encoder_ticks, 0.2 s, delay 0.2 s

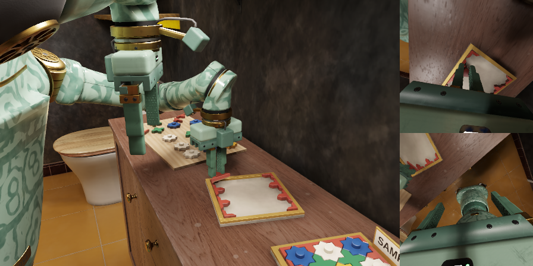R joints 137 13 -89 105 -96 110 -123, 412 3 1000, 0 0 -100, 0 -100 0, 110. L joints 77 43 -55 110 129 -142 55, 519 223 814, 0 0 -100, 84 54 0, 13. Torso joints 166. Base. Camera 515 -450 1169, -5 93 -36, 100 4 -3
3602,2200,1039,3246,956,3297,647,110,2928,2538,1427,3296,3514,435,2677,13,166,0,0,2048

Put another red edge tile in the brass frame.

3600,2200,1038,3246,956,3296,648,110,2971,2353,1387,3109,3427,442,2473,0,167,0,0,2048
